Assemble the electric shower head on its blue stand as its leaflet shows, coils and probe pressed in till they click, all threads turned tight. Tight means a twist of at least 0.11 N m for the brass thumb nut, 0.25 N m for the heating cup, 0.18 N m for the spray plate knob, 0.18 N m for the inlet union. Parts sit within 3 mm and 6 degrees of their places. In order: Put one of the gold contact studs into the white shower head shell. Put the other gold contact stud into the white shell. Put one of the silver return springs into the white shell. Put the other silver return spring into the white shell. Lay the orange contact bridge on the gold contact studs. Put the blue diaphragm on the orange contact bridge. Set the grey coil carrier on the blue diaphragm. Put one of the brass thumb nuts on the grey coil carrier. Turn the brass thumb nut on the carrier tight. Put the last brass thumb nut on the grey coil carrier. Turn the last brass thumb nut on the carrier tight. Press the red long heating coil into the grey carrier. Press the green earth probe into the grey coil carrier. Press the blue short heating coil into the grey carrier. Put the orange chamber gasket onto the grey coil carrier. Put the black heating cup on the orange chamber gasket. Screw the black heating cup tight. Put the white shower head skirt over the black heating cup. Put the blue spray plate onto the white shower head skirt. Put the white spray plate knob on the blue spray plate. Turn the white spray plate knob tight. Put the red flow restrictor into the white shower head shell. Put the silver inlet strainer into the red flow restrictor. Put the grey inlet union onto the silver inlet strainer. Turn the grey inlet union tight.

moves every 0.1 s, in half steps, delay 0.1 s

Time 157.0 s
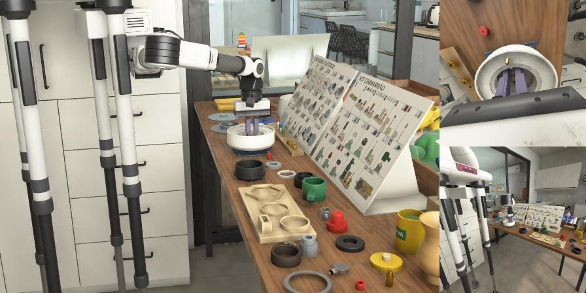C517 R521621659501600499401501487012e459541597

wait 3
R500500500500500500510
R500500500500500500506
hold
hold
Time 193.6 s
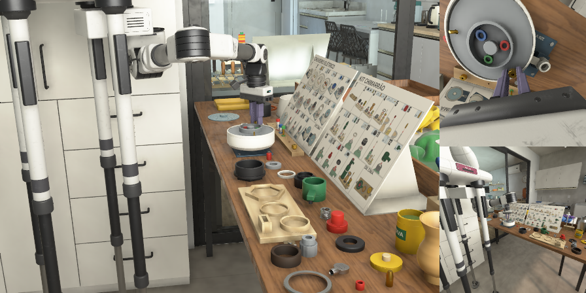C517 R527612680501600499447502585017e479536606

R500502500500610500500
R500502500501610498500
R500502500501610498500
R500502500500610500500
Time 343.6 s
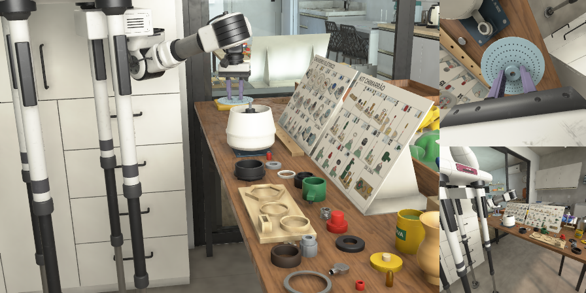C517 R511597716501600500402501522031e501531626

R520456395
R520458395
R520460395
R520462395
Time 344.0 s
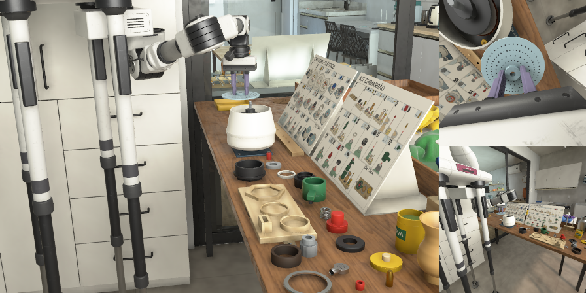C517 R515588694501600500402501522031e482533609

R520472393e410508450
R520482393e413506459
R519496403
R515504420
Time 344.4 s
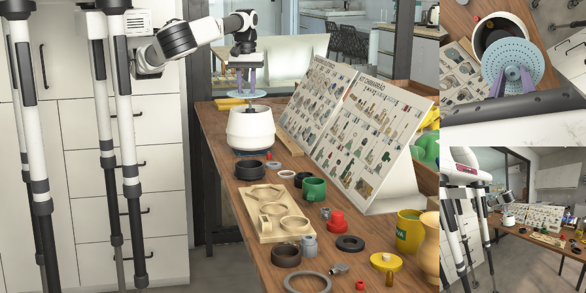C517 R519584673501600500402501522031e465535600

R509510450
R504512476
hold
R502504501
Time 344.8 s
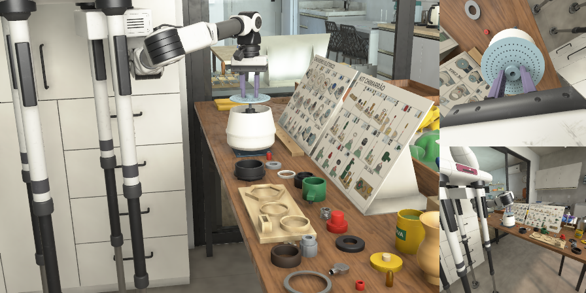C517 R520586666500600499402501522031e461538598

hold
R500500500
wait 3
R500502500
R499506502
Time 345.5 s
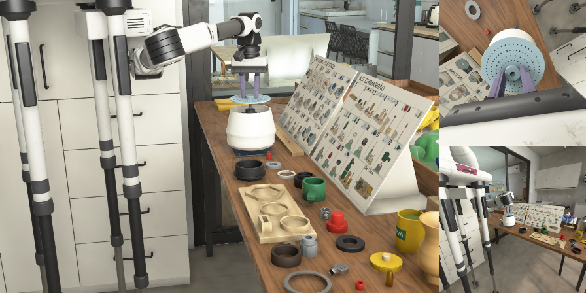C517 R520587666501600499402501522031e461538598

R499510502
R500512500
R500512500
R500512500
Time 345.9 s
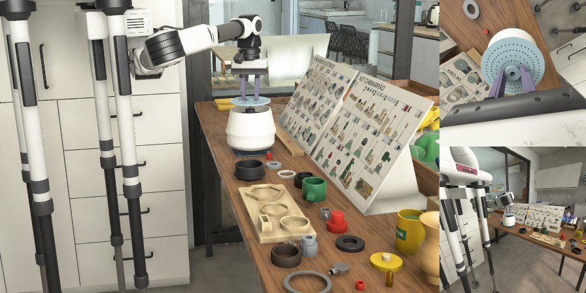C517 R520589666500600499402501522031e461539598

R500510500
R500510500
R500510500
R500512500
